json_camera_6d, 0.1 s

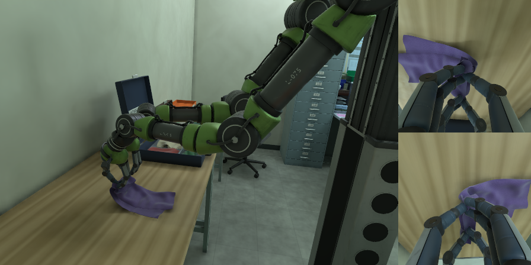R -270 151 941, -6 97 22, 99 9 -13, 0, tips 0 -4 145, 12 8 145, -12 6 147. L -282 176 863, -3 92 40, -99 -9 13, 0, tips 0 5 144, 12 -8 143, -12 -4 147. Base. Camera 1356, 5 -95 -31
{"right": {"position": [-0.270, 0.151, 0.941], "rotation": [0.149, -0.207, 0.967, 0.987, 0.091, -0.132], "gripper": 0.000, "thumb": [0.000, -0.004, 0.145], "index": [0.012, 0.008, 0.145], "middle": [-0.012, 0.006, 0.147]}, "left": {"position": [-0.282, 0.176, 0.863], "rotation": [-0.155, 0.394, -0.906, -0.988, -0.088, 0.130], "gripper": 0.000, "thumb": [0.000, 0.005, 0.144], "index": [0.012, -0.008, 0.143], "middle": [-0.012, -0.004, 0.147]}, "base": [0.000, 0.000, 0.000]}

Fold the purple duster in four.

{"right": {"position": [-0.293, 0.144, 0.943], "rotation": [0.149, -0.207, 0.967, 0.987, 0.092, -0.133], "gripper": 0.000, "thumb": [0.000, 0.026, 0.125], "index": [0.012, -0.013, 0.134], "middle": [-0.012, -0.019, 0.133]}, "left": {"position": [-0.305, 0.168, 0.864], "rotation": [-0.155, 0.393, -0.907, -0.987, -0.090, 0.130], "gripper": 0.000, "thumb": [0.000, -0.023, 0.125], "index": [0.012, 0.008, 0.135], "middle": [-0.012, 0.021, 0.131]}, "base": [0.000, 0.000, 0.000]}
